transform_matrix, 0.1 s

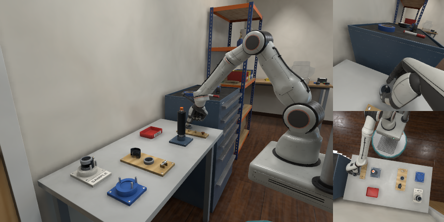R 726 -158 824, 40 10 -91, 23 -97 -1, 19, tips 21 39 177, 21 95 178, 9 62 105, -14 57 94, -31 56 85. Base. Camera -38 898 1282, 66 -70 -28, -73 -68 -1
matrix: 0.887 0.228 0.401 0.726 0.204 -0.974 0.102 -0.158 0.414 -0.009 -0.910 0.824; gripper: 0.019; thumb: 0.021 0.039 0.177; index: 0.021 0.095 0.178; middle: 0.009 0.062 0.105; ring: -0.014 0.057 0.094; little: -0.031 0.056 0.085
base: 0.000 0.000 0.000

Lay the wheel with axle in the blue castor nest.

gripper: 0.011; thumb: 0.021 0.044 0.177; index: 0.021 0.090 0.178; middle: 0.009 0.062 0.106; little: -0.030 0.055 0.085
